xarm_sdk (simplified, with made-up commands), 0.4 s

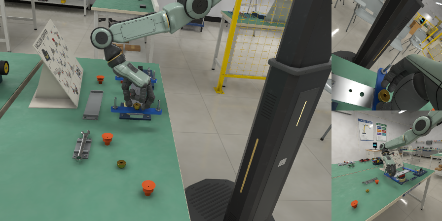R 173 500 921, -4 -2 -100, -72 -70 4, 34, tips 19 30 149, 31 83 150, 9 83 149, -13 48 79. Base. Camera -645 1004 1432, 69 -54 -48, -56 -82 11
arm.set_servo_cartesian([172.5, 500.0, 921.2, 177.5, 0.4, -45.8])
arm.set_gripper_position(250)
arm.move_thumb(19.5, 29.8, 148.8)
arm.move_index(30.7, 82.8, 149.7)
arm.move_middle(8.5, 82.9, 149.3)
arm.move_ring(-13.4, 48.2, 79.3)
base.move(0.0, 0.0, 0.0)

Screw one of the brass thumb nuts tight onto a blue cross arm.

arm.set_servo_cartesian([172.2, 500.7, 920.7, 177.5, 0.3, -45.9])
arm.set_gripper_position(179)
arm.move_thumb(19.5, 34.8, 148.8)
arm.move_index(30.8, 78.8, 149.7)
arm.move_middle(8.5, 78.9, 149.3)
arm.move_ring(-13.0, 48.1, 79.6)
